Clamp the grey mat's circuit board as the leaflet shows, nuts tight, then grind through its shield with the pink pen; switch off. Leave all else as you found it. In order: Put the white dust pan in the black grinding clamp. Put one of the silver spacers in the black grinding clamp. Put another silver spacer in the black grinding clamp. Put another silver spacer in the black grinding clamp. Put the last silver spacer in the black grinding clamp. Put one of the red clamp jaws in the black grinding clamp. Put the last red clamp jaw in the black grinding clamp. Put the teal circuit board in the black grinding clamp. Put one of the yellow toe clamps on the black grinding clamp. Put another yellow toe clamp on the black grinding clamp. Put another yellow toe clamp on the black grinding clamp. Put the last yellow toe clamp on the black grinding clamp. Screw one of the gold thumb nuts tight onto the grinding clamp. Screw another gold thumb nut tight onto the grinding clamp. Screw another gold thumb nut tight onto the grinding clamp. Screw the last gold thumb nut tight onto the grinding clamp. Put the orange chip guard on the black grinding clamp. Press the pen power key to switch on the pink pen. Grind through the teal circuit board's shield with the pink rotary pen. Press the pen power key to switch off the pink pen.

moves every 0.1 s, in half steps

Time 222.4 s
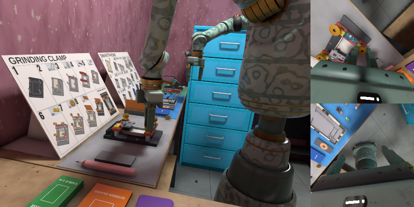C516 R559549539500600500571500571110e619464568 L498569403500600502514502401024e513447380

L500498498500618502500e484486535
L500498500498614502500
L502498500498594500500
L500498500500568500500
L500498500500538500500
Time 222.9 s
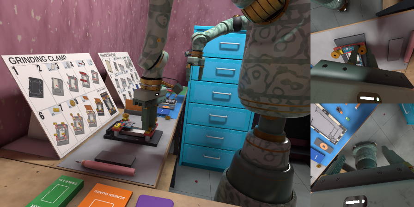C516 R559549539500600500571500571110e619464568 L498569402500600502436501423024e510444388

hold
hold
L502498500500502500510
L500498500500502500507
hold
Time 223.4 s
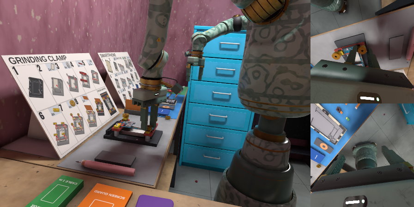C516 R559549539500600500571500571110e619464568 L498569403500600502434501425031e510444388

hold
L502496500
L502484500500496500500
L502472506500488500500
L512468531500462500500e505472512
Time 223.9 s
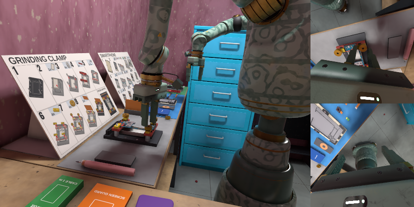C516 R559549539500600500571500571110e619464568 L498565404500600501440501420031e510441389

L522472559500434500500e504482506
L529480580500416500500
L530488584500414498500
L520494555500442498500e507540457
L507498520500478500500e516542443
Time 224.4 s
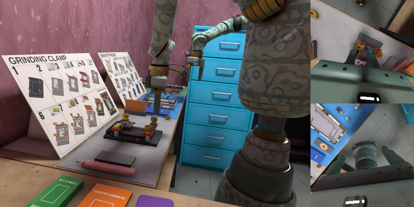C516 R559549539500600500571500571110e619464568 L504561421500600500497500400031e512444384

L502500502e522540440
Le523540448
Le519540461
Le518534467
L502500500500500500500e516532473
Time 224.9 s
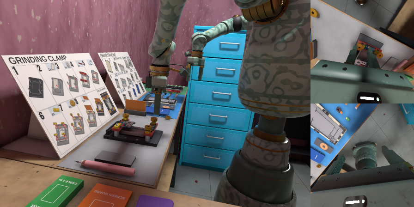C516 R559549539500600500571500571110e619464568 L504561421500600501497501400031e517454372

Le514528477
Le511522483
Le509520487
Le509516487
Le509514487
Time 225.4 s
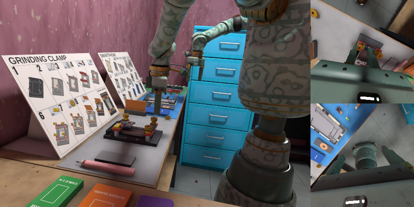C516 R559549539500600500571500571110e619464568 L504561421500600501497501400031e520460367

hold
Le506514494
Le507518491
hold
Le505514492
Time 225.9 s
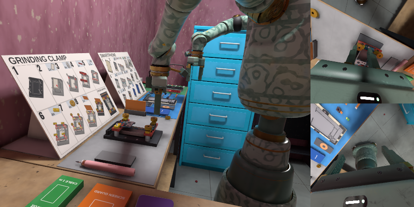C516 R559549539500600500571500571110e619464568 L504561420500600501497501400031e522463365

hold
Le504510494
hold
Le506514496
L502500502500498500506
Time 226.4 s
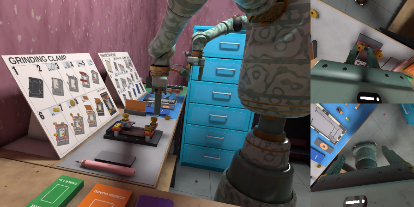C516 R559549539500600500571500571110e619464568 L504561421500600501497501400031e523466363

L510498533500468500500
L525500570500428498500
L532502594500408498500
L535506600500402500500e447536570
L535510596500402500500e447532582
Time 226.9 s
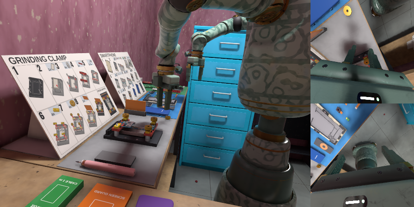C516 R559549539500600500571500571110e619464568 L512562441500600500563500423037e514474374

L533512596500404500500e454536585
L532520594500402500500
L530528588500404500500
L525534568502420500500
L517538543502442500500
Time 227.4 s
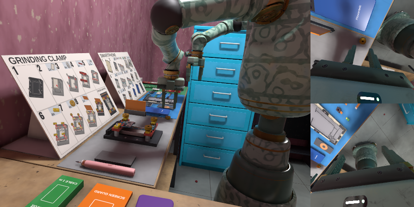C516 R559549539500600500571500571110e619464568 L519570463501600500600499494037e506485396

L509532519502466500500
L502522504
L500510498
hold
L500500500
hold
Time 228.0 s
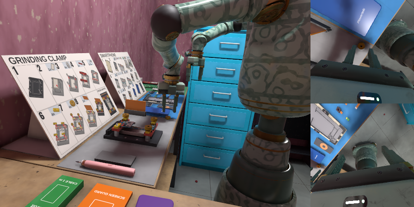C516 R559549539500600500571500571110e619464568 L520574465501600501600499503037e506489399

hold
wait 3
L498516500498500502500
L496530500498498502500
L498532500
L500524498
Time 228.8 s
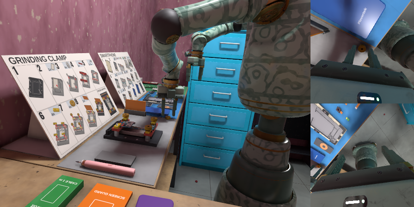C516 R559549539500600500571500571110e619464568 L519579465500600500600500504037e506492401

L500516498
L500510500
hold
hold
L500498500500500500479
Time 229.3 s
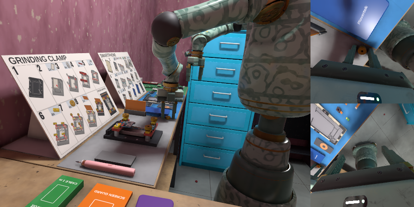C516 R559549539500600500571500571110e619464568 L519582465500600500600500504037e507493402

hold
hold
L502500500
hold
hold
L500500500500500500490
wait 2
L500490500500494500500
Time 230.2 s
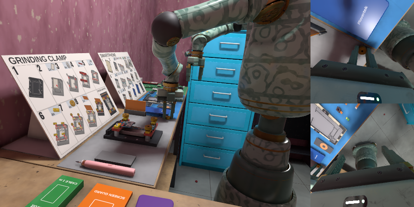C516 R559549539500600500571500571110e619464568 L519582465500600500600500505022e507493402

L498480496500484500500
L491468487500458500500
L482460477500432500500
L471458464500410500500
L461462453500398500500
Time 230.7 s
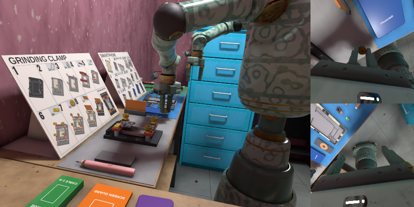C516 R559549539500600500571500571110e619464568 L514572459500600500581500559022e508489394

L456468447500394500500
L454472443500390500500
L454476443498390498500
L452478443498392498500
L452480443500392500500
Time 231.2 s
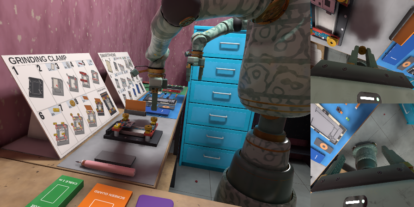C516 R559549539500600500571500571110e619464568 L501565444501600500492500600022e512481380

L452482441500392502500
L452486439500392500500
L452486441500390500500
L450488441498392500500
L450490441498392500500
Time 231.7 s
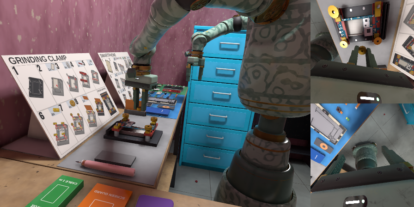C516 R559549539500600500571500571110e619464568 L487562428501600501411500545022e516473371

L450492441500390500500
L452494439500392500500
L452498439500392500500
L452502443500394502500
L461508451498408502500
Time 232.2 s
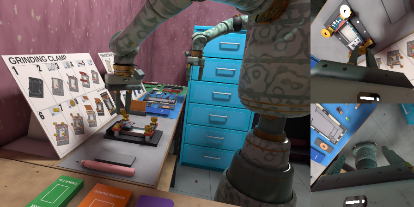C516 R559549539500600500571500571110e619464568 L474562412500600501414500449022e518469368

L471514464498430500500
L485518481500460500500
L496518494
L500510500500498500500
L502502500
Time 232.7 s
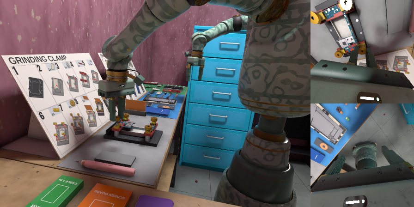C516 R559549539500600500571500571110e619464568 L471566409500600501430501429022e518471369

hold
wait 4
L502502498
L502506498
L502510500
L502510500500498502500
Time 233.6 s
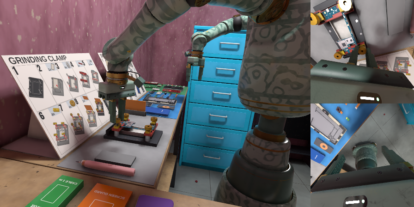C516 R559549539500600500571500571110e619464568 L471567409500600501430501429022e518472370

L500510500
L500508500500500500500
hold
hold
L502502500500550500500
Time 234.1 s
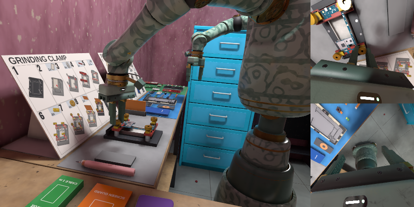C516 R559549539500600500571500571110e619464568 L471569409500600501427500431022e517472370

L502502500500600500500
L502502500498618500500
L502502500498620502500
L502502500500622500500
L502502500500620500500
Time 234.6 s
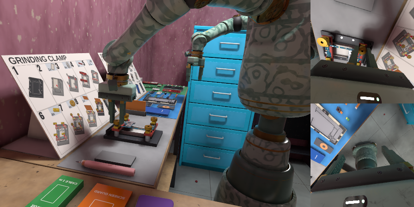C516 R559549539500600500571500571110e619464568 L471569409500600501406500533022e517472370

L502502500500618502500
L502502500500620502500
L502500500500622502500
L500500500500620502500
L500500500498620502500
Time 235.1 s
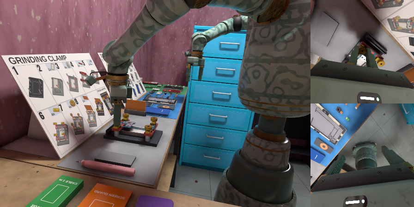C516 R559549539500600500571500571110e619464568 L471569409500600501489499599022e517472370

L502500500498620502500
L502500500500618500500
L502500500500620500500
L502500500500620500500
L502500500498618500500
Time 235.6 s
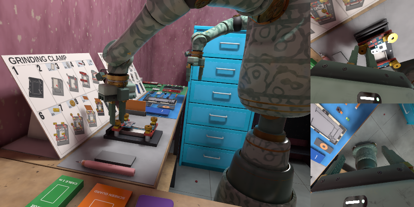C516 R559549539500600500571500571110e619464568 L471569409500600501585500553022e517472370

L502500500498618500500
L502500500500620500500
L502500500500620500500
L502500500500620500500
L502498500500620502500
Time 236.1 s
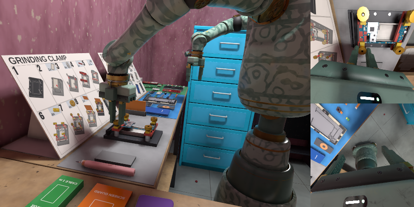C516 R559549539500600500571500571110e619464568 L471569409500600501585501447022e517473370

L502498500500620502500
L502498500500618500500
L502498500500616500500
L502498500500604502500
L502498500500584500500
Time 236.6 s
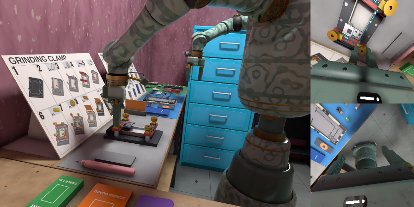C516 R559549539500600500571500571110e619464568 L471569409500600501498501400022e517472370

L502498500500548500500
L502498500500518500513
hold
hold
hold
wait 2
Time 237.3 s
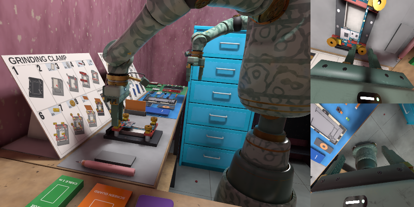C516 R559549539500600500571500571110e619464568 L471569409500600501484501401035e517472370

hold
L500498500500452500500
L500500500500402500500
L500500500500384500500
L500500500500382500500
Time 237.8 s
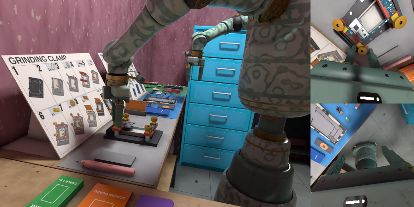C516 R559549539500600500571500571110e619464568 L471569409500600501550501413035e517473370

L502498500500382500500
L502498500500382500500
L500498500502384500500
L500500500502384500500
L500500498500384500500
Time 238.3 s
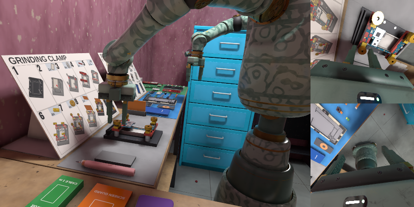C516 R559549539500600500571500571110e619464568 L471569409500600501600500505035e517473370

L502500500500382500500
L502498500500382500500
L500498500500382500500
L500498500500384500500
L502500500500384500500
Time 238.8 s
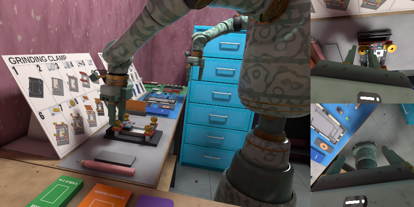C516 R559549539500600500571500571110e619464568 L471569409500600500541500591035e517473370

L502500500500384500500
L500498500502382500500
L500498500502382500500
L500498498500384500500
L502500500500382500500
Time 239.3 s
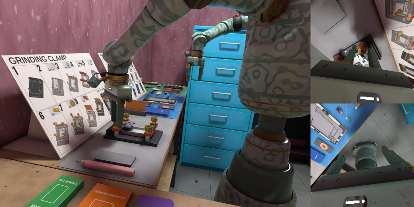C516 R559549539500600500571500571110e619464568 L471569408499600501437499578035e518473370

L502500500500382500500
L500498500500384500500
L500498500500382500500
L502500500502384498500
L502500500502388498500
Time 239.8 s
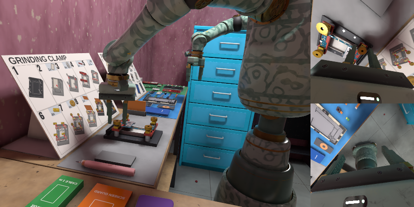C516 R559549539500600500571500571110e619464568 L471569409500600501402500480035e518473370

L500500500500408500500
L500500500500434500500
L502498500500464500500
L502498500500488500481
hold
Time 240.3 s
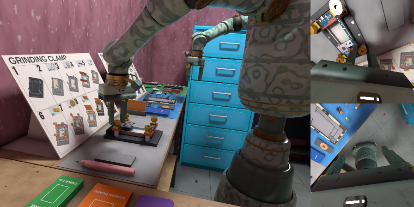C516 R559549539500600500571500571110e619464568 L471569408499600501419500441022e518473370

hold
hold
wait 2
L500500500500548500490
L500500500500598500500
L500500500500616500500
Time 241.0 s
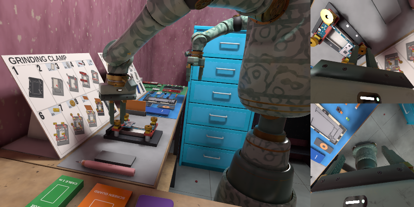C516 R559549539500600500571500571110e619464568 L471569408500600501404500473022e518473370

L502498500500616500500
L502498500500616502500
L502498500500618502500
L502498500500618500500
L502498500500618502500
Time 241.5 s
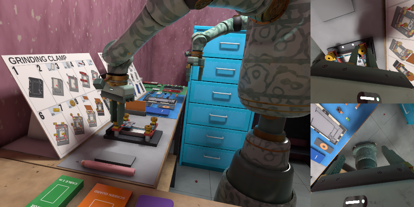C516 R559549539500600500571500571110e619464568 L471569409500600501433499574022e518473370

L502498500500616502500
L502498500500618500500
L502498500500618500500
L502498500500616502500
L502498500500616502500
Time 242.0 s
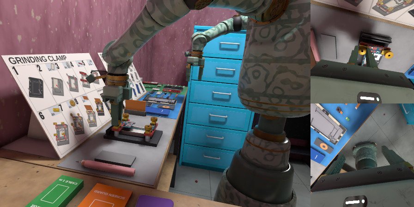C516 R559549539500600500571500571110e619464568 L471569409500600501535499594022e518473370

L502498500500616502500
L502498500498618500500
L502498500498618500500
L502498500500618502500
L502498500500616502500
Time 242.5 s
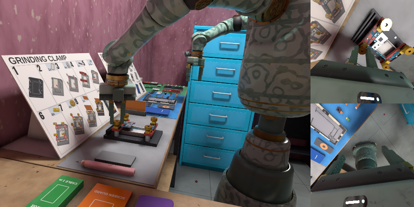C516 R559549539500600500571500571110e619464568 L471569409500600501599500511022e518473370

L502498500500616500500
L502498500500616500500
L502498500498618500500
L500498500498618502500
L500498500500618502500
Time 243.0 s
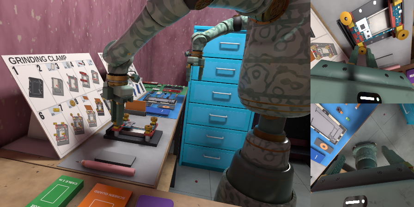C516 R559549539500600500571500571110e619464568 L471569409500600500555501417022e518473370

L500498500500614500500
L500498500500592500500
L500498500500566500500
L500498500500536500500
L500498500500512500513
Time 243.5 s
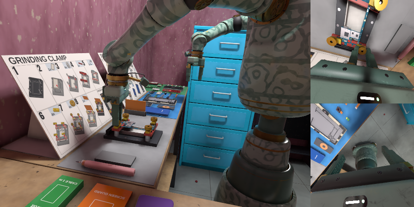C516 R559549539500600500571500571110e619464568 L471569409500600501485501401022e518473370

hold
hold
hold
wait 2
L502498500500452500500
L502498500500402500500
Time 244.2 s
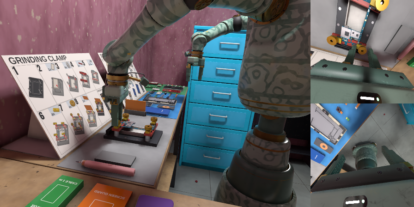C516 R559549539500600500571500571110e619464568 L471569409500600501498501400035e518473370

L502498500500384500500
L500500500500382500500
L500500498500382500500
L500500498502384500500
L502498500502384500500
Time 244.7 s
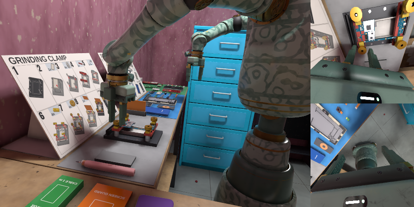C516 R559549539500600500571500571110e619464568 L471569408500600501588501452035e518473370

L502498500500382500500
L500498500500382500500
L500500500500382500500
L502500500500384500500
L502500500500384500500
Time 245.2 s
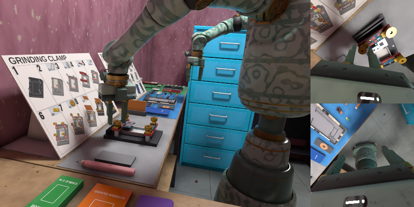C516 R559549539500600500571500571110e619464568 L471569408500600501582500557035e518473370

L500498500500384500500
L500498500500382500500
L500500500500382500500
L502500500500384500500
L502498500500384500500
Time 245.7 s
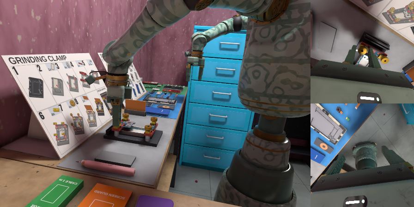C516 R559549539500600500571500571110e619464568 L471569409500600500487500599035e518473370

L500498500500382500500
L500498500500382500500
L500500500500384500500
L502500500500384500500
L502500500502382500500
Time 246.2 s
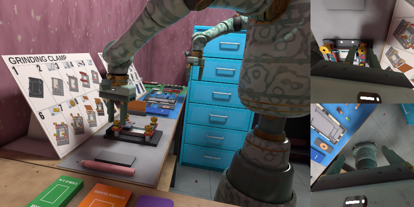C516 R559549539500600500571500571110e619464568 L471569409500600500406500533035e518474370

L500498500502384500500
L500498500500386500500
L502498500500408500500
L502500500500434500500
L500500498500464500500
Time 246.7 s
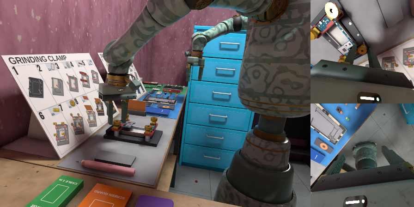C516 R559549539500600500571500571110e619464568 L471569409499600501416500446035e518473370

L500500500500488500481
L500498500
hold
hold
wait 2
L502498500500500500490
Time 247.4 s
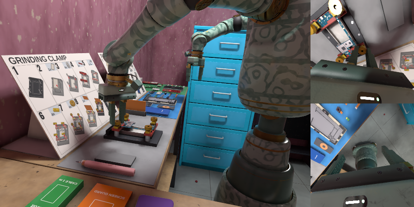C516 R559549539500600500571500571110e619464568 L471569409499600501419500442022e518473370

L502498500500508500500
L502498500500548500500
L502498500500592500500
L502498500500612500500
L502498500500618500500
